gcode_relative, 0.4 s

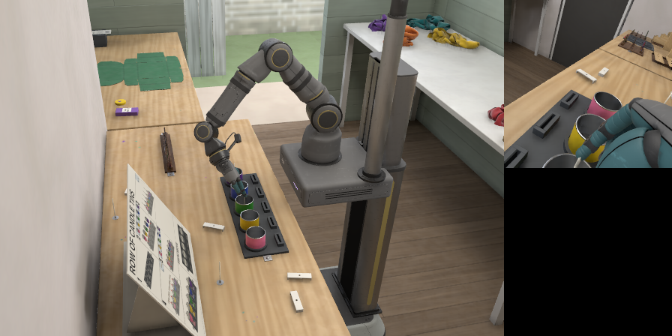R 359 157 80, -43 5 -90, 0 100 5, 7, tips 13 25 105, 13 52 106, 5 37 62. Base. Camera 619 1413 971, -19 -83 -53, -98 21 1

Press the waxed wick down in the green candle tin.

G91 G1 X-0.2 Y-0.4 Z7.6 A0.0 B0.0 C0.0 S6.6
